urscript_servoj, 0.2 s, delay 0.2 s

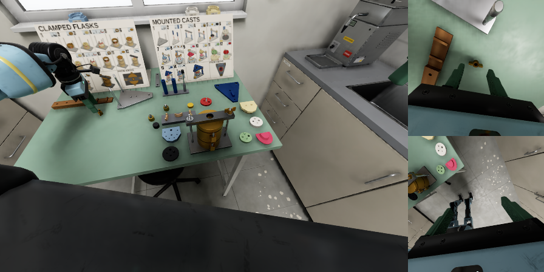R joints 11 136 35 105 137 -91 35, 395 -308 1233, 0 0 -100, 0 -100 0, 110. L joints 111 59 -92 58 -89 86 -55, 559 556 933, 0 1 -100, -82 -58 0, 52. Torso joints 437. Base. Head 8 54. Camera 169 10 1339, 58 8 -81, 14 -99 0
servoj([0.1847, 2.3759, 0.6125, 1.8334, 2.3966, -1.5904, 0.6192]) # right
rq_move(0) # right
servoj([1.9326, 1.0221, -1.6076, 1.0080, -1.5583, 1.5005, -0.9685]) # left
rq_move(134) # left
set_torso([0.437])
set_base([0.000, 0.000, 0.0000])
set_head([0.1407, 0.9408])

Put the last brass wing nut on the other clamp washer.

servoj([0.1856, 2.3760, 0.6128, 1.8328, 2.3970, -1.5914, 0.6190]) # right
servoj([1.9399, 1.0241, -1.6284, 1.0138, -1.5487, 1.4865, -0.9636]) # left
set_base([0.000, 0.000, -0.0001])
set_head([0.1379, 0.9404])
